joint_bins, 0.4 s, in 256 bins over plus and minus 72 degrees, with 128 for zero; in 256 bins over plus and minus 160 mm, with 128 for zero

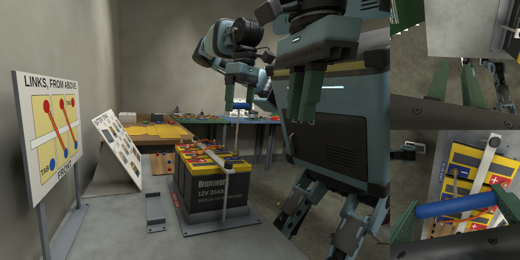R joints 144 28 -94 117 114 -87 -20, 383 -75 323, 0 0 -100, 95 31 0, 99. L joints 135 40 -88 105 107 -99 47, 470 176 333, -1 0 -100, -34 -94 1, 20. Torso joints 395. Base. Camera 751 364 352, -44 -88 -19, -90 44 5

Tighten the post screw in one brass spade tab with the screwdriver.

139 127 116 128 134 137 212 207 128 128 128 128 128 128 128 46 128 128 128 128
